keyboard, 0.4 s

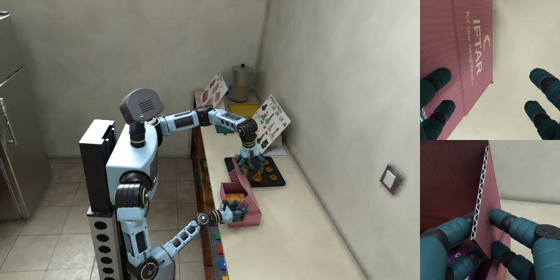R 245 973 970, 90 0 44, 44 0 -90, 0, tips 18 -6 131, 19 6 129, -19 6 129, -19 -6 130. L 263 810 1068, 24 97 3, 96 -24 12, 74, tips 19 45 131, 19 -44 131, -19 -45 131, -19 45 131. Base. Camera 1093, 5 53 84, 100 -9 0

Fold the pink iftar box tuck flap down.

L> a21 f23 s2 j4
